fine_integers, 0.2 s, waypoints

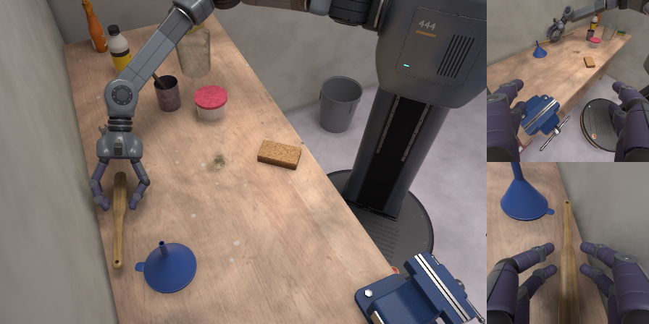R 677 -596 933, 65 25 -72, 57 -79 24, 44, tips 22 -32 176, 22 31 176, -22 31 176, -22 -31 176. L 508 167 1189, -1 -82 -58, -100 0 2, 151, tips 22 88 176, 22 -88 176, -22 -88 176, -22 88 176. Camera 1034 -62 1747, -57 -29 -77, -44 90 -2
67670,-59585,93283,-27145,-10196,-11806,4377,2211,-3202,17608,2211,3095,17636,-2211,3097,17574,-2211,-3072,17601,50782,16686,118876,16504,-16314,8366,15130,2211,8760,17589,2211,-8769,17585,-2211,-8769,17585,-2211,8768,17585

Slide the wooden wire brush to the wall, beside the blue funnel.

67694,-59534,93296,-27148,-10191,-11808,4668,2211,-3303,17602,2211,3290,17630,-2211,3174,17569,-2211,-3164,17622,50791,16690,118864,16502,-16314,8367,15130,2211,8762,17588,2211,-8771,17584,-2211,-8771,17584,-2211,8770,17584
